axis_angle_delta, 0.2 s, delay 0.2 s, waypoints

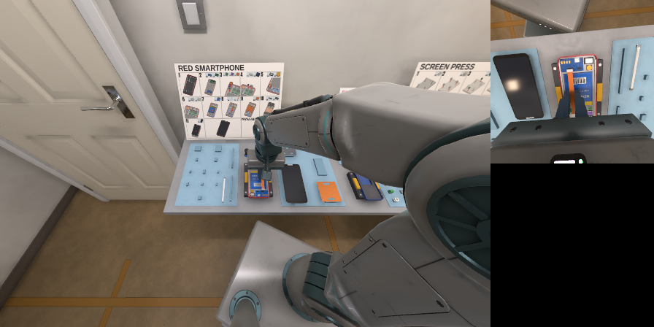R 286 257 50, 0 0 -100, -44 90 0, 8. Base. Head 26 55. Camera -12 182 552, 52 25 -82, 44 -90 0

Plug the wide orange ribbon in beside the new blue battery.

position: 0.0 0.0 -0.5; rotation: -0.76 0.62 -0.17 0.2; gripper: 0.8
base: 0.0 0.0 -0.1
